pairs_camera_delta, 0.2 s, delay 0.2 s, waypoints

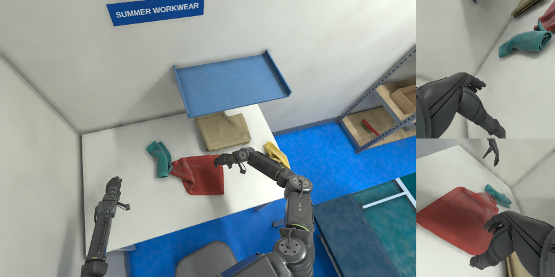R 84 158 1213, -6 47 88, -99 -13 1, 61, tips 12 2 105, 18 76 105, 3 76 105, -10 77 102, -23 78 91. L -452 257 1095, -23 30 93, 2 95 -30, 81, tips 13 11 103, 18 -87 105, 3 -90 106, -11 -90 102, -23 -85 87. Base. Camera 1214, 6 -47 -88

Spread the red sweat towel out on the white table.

R: position x=-19 y=+43 z=+30 rotation rx=+0.6 ry=-4.3 rz=-8.2 grip=-1 thumb thumb_x=+0 thumb_y=+0 thumb_z=+0 index index_x=+0 index_y=-1 index_z=+0 middle middle_x=+0 middle_y=-1 middle_z=+0 ring ring_x=+0 ring_y=-1 ring_z=+0 little little_x=+0 little_y=+0 little_z=+0 | L: position x=+0 y=+0 z=+0 rotation rx=+0.6 ry=-0.1 rz=+0.2 thumb thumb_x=+0 thumb_y=+0 thumb_z=+1 index index_x=+0 index_y=-2 index_z=+0 middle middle_x=+0 middle_y=+0 middle_z=+0 little little_x=+0 little_y=-2 little_z=-1 | base forward=+0 left=+0 turn_left=+0.0
